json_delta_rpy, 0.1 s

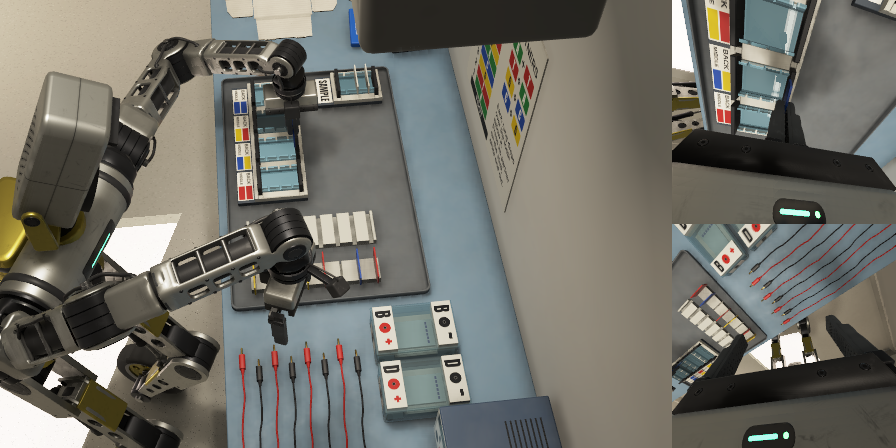R 490 -44 332, 0 0 -100, 0 -100 0, 110. L 305 490 110, 1 -1 -100, 92 39 1, 2. Base. Camera 748 -671 1559, -16 54 -83, 96 29 0

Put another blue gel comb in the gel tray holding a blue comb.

{"left": {"position": {"x": -13.7, "y": 18.9, "z": -0.1}, "grip": 0.00}}
